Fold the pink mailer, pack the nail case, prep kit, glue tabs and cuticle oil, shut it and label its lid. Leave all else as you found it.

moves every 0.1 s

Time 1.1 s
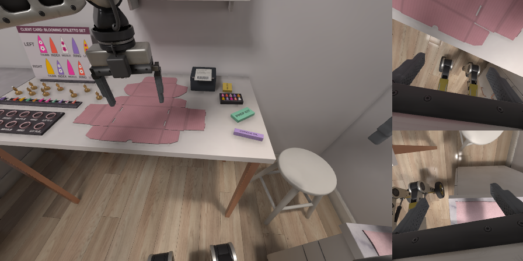C546 R608563307500600500599500513110e622508236 L459557331500600500599500513110e402510287 E493546

hold
E503490
E510465
E519435
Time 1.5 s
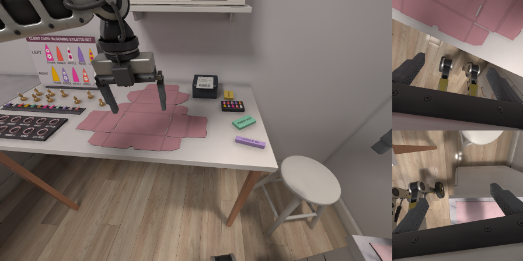C542 R610565303500600500599500511110e622509232 L461558331500600500599500511110e403511288 E494542

E525414
E524416
E517439
hold
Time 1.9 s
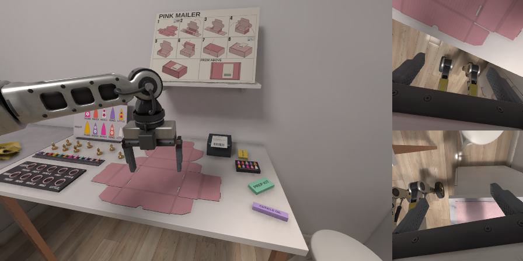C523 R616572290500600500600500502110e622516218 L470565331500600500600500502110e409518294 E500524

hold
hold
hold
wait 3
R500496500e500496500 L500496500e500496500
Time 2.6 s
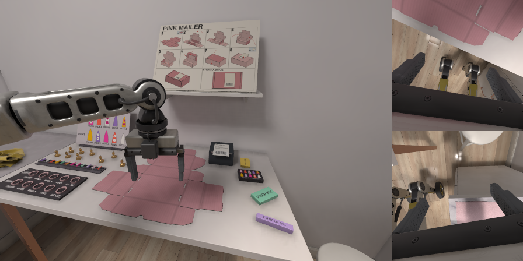C522 R616572289500600500600500501110e622517217 L471566331500600500600500501110e409519294 E500522

R500488500e500488500 L500488500e500488500
R500480500e500481500 L500480500e500481500
R500477500e500478500 L500477500e500478500
R500479500e500478500 L500479500e500478500
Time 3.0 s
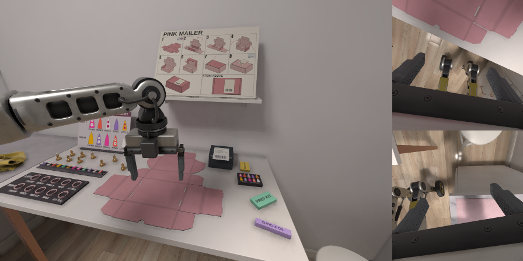C522 R616572289500600500600500501110e622517217 L471565331500600500600500501110e409519294 E500522

R500484500e500482500 L500484500e500482500
Re500491500
hold
hold
